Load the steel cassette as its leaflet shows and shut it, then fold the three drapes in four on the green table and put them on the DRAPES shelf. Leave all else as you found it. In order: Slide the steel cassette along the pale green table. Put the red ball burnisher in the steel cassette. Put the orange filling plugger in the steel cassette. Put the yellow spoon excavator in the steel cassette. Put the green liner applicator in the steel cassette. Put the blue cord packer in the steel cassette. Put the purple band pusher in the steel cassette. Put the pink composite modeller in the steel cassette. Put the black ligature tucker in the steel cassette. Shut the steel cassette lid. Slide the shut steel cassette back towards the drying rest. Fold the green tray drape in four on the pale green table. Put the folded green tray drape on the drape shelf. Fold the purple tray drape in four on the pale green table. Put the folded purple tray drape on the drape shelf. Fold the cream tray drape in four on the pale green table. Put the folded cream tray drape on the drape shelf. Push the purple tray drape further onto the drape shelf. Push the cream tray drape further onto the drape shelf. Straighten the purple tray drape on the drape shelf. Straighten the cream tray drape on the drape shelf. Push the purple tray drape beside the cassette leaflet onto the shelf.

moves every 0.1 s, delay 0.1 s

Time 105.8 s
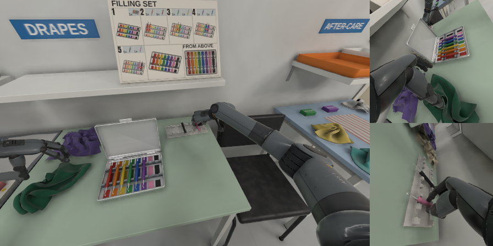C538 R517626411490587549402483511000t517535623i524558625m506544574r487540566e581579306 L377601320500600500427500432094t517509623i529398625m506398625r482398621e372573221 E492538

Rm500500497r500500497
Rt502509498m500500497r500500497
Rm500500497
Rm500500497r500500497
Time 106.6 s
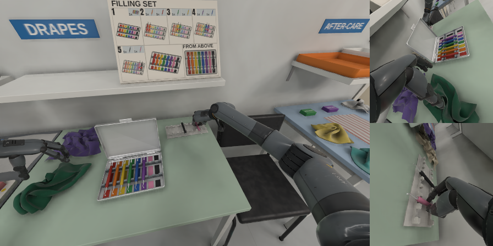C538 R517625411490587549402483511000t516536623i524557624m506544567r487540559e581579306 L377601320500600500427500432094t517509623i529398625m506398625r482398621e372573221 E492538

R500491500
R500489499
R499488498t502509497m500501499r500501499
R498488493
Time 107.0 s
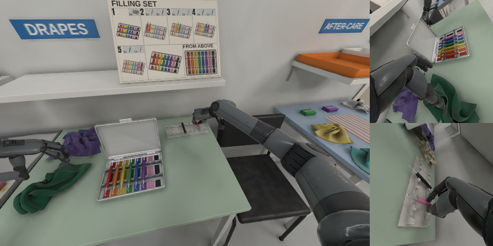C538 R517621411490587549402483511000t516536623i524557624m506544564r487541557e582578306 L377601320500600500427500432094t517509623i529398625m506398625r482398621e372573221 E492538

R497490483
R495493472
R494495462
R492497457500501501500
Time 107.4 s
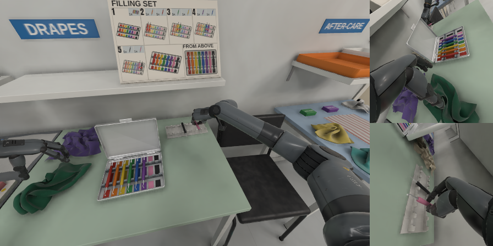C538 R516617402490587549402483511000t516536623i524557625m506545564r487542557e589577303 L377601320500600500427500432094t517509623i529398625m506398625r482398621e372573221 E492538

R491498456
R491497456
R491497456500500500500
R488498457
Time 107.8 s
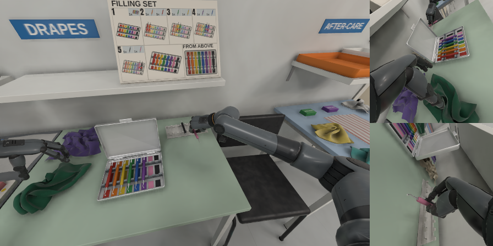C538 R512616383490586549402482512000t516536623i524557625m506545564r487542557e600577294 L377601320500600500427500432094t517509623i529398625m506398625r482398621e372573221 E492538

R483499459
R478499461
R475499462
R474499463
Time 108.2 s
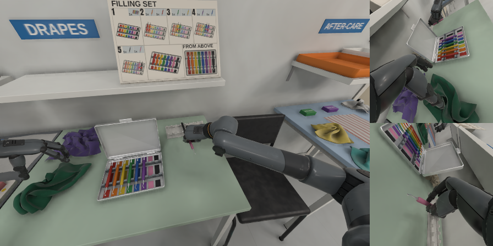C538 R504616365491586550402482512000t516536623i524557625m506545564r487542557e604581287 L377601320500600500427500432094t517509623i529398625m506398625r482398621e372573221 E492538

R474500463
R474500463
R473500464
R470500469t503509497i499490496r500501500e482518504
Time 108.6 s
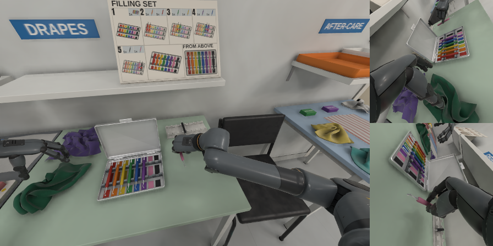C538 R493615349491586550402482512000t516536623i524557625m506545564r487542557e601589285 L377601320500600500427500432094t517509623i529398625m506398625r482398621e372573221 E492538

R464501477e474518510
R459502484e466519514
R457503488e462518515
R459505489e463515512
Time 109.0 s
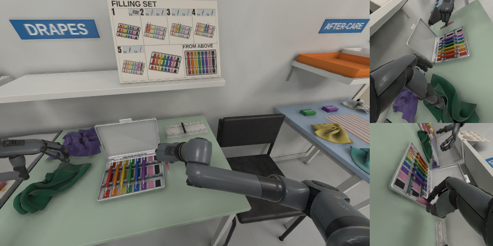C538 R477616340491586549402483513000t516536623i524557624m506545564r486543557e590597289 L377601320500600500427500432094t517509623i529398625m506398625r482398621e372573221 E492538

R465507491e468511508
R474509494
R483510497
R490510498
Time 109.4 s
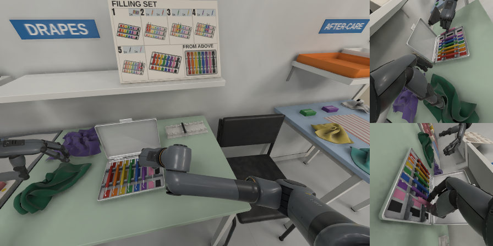C538 R463620337491587549402483513000t516536623i524557624m506545564r486543557e577602293 L377601320500600500427500432094t517509623i529398625m506398625r482398621e372573221 E492538

hold
hold
hold
hold
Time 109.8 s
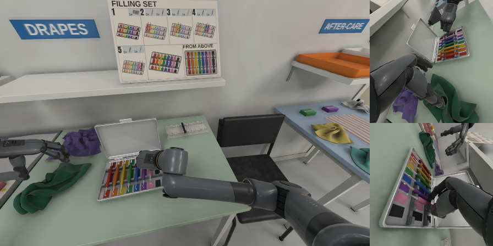C538 R461622336491586549402483513000t516536623i524557624m506545564r486543557e574604292 L377601320500600500427500432094t517509623i529398625m506398625r482398621e372573221 E492538

R500501500
R500503500500501500500
R500505500500502500500
R500505500
R500505500
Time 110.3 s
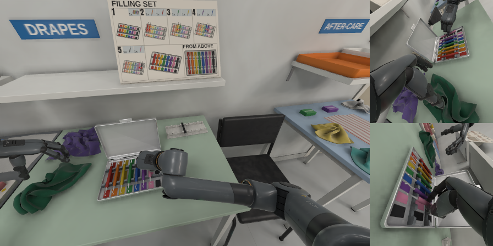C538 R461623336492587549403482514000t516536623i524557624m506545564r486543557e574605292 L377601320500600500427500432094t517509623i529398625m506398625r482398621e372573221 E492538

R501505500
R501505500
R500504500
R500503500
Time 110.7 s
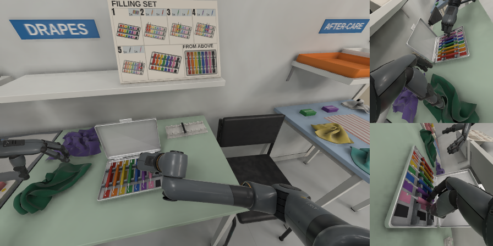C538 R461625336492586550403482514000t516536623i524557624m506545564r486543557e574605291 L377601320500600500427500432094t517509623i529398625m506398625r482398621e372573221 E492538

R500503499
hold
hold
R500501500t503508498i499492497
